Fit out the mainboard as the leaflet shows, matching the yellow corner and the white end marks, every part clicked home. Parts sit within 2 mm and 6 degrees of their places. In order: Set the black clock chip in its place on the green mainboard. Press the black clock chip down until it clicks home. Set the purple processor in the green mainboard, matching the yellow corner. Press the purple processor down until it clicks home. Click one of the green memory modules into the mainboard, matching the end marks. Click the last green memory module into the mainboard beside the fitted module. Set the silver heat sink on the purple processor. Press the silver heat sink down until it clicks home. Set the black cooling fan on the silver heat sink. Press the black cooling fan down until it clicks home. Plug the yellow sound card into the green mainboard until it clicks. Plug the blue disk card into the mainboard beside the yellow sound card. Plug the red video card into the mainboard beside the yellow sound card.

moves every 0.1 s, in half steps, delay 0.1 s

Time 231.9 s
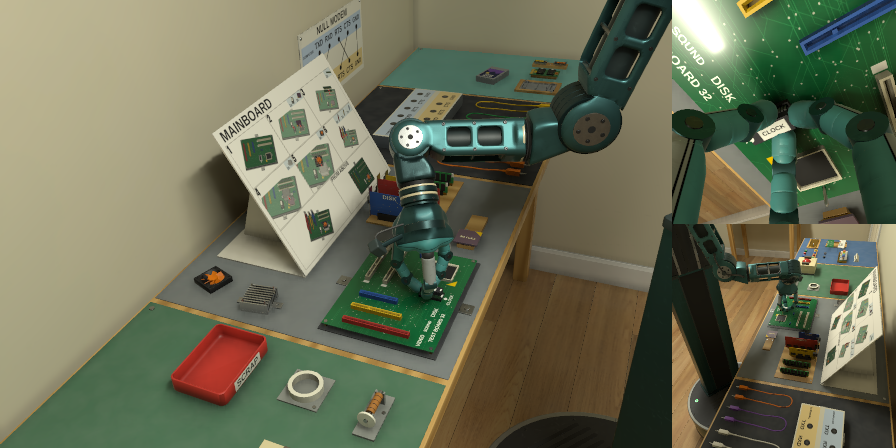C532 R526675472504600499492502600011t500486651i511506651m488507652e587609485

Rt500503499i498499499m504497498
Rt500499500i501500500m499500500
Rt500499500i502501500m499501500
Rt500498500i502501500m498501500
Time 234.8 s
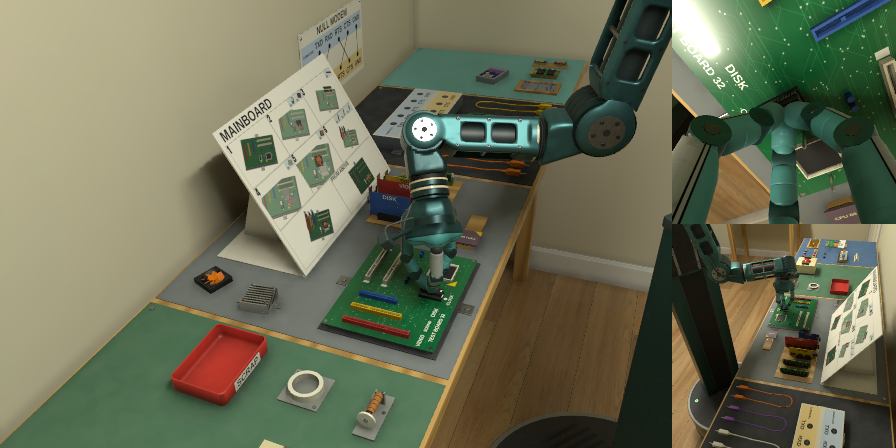C532 R528671470500600500492500600000t500492653i507504653m494504653e593610484

R500520500
R500524500t500512494i485492491m515491491
R500530500t500527482i467481471m533481471
R500534500t500539467i456475447m544474447
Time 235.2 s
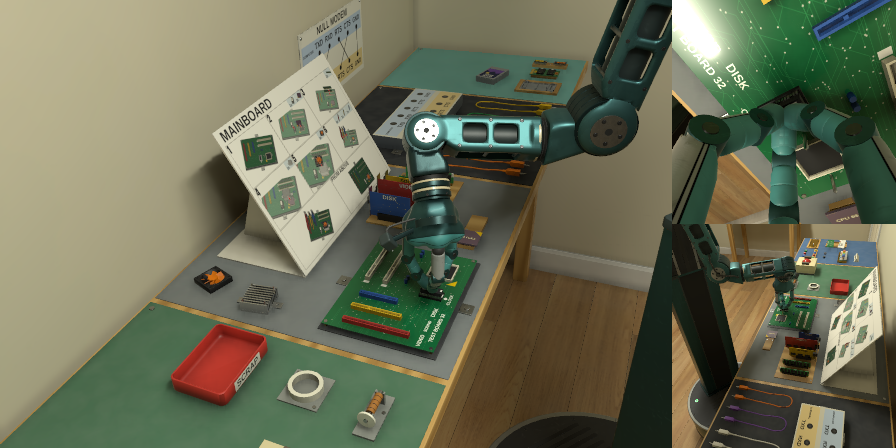C532 R528672471499600500492500600000t500493652i506504652m494504652e592610484

Rt500540464i455474442m545474442
R494502499500500500500i456474443m545474443
Rt500539465i456475444
hold
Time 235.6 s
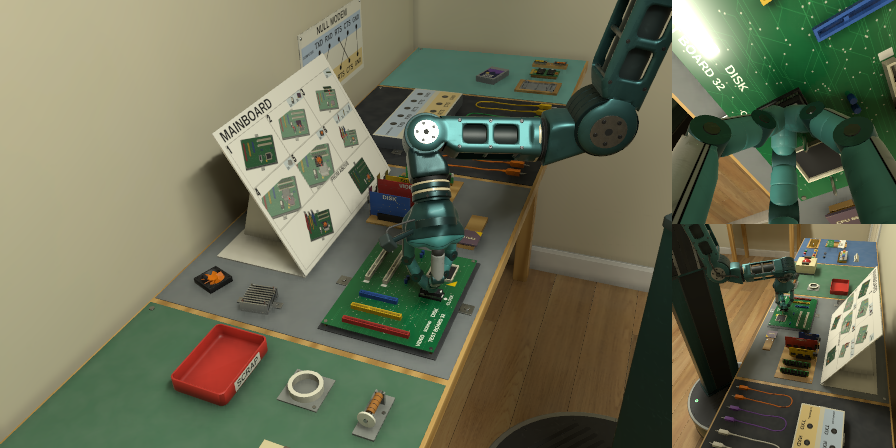C532 R528672471499600500492500600000t500494651i505503651m495503651e592610484

hold
R501502502500500500500
hold
R500496500t500531474i462478457m538478457
